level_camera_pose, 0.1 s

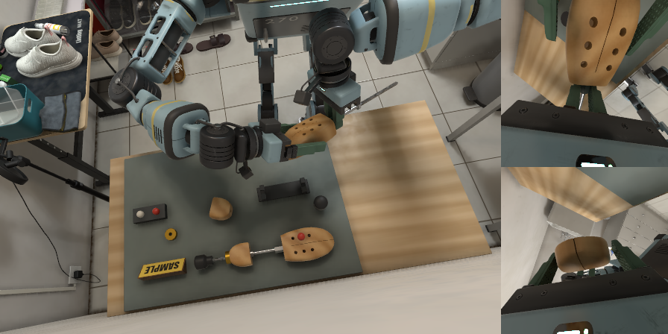R 62 604 294, 88 40 25, -45 53 72, 96. L 129 606 333, 16 95 -26, -48 31 82, 15. Base. Camera 787, -10 93 35, 99 10 0
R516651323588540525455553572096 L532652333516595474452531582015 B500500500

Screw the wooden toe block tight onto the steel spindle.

R516651324589520541455554571096 L532651333515595474452531582000
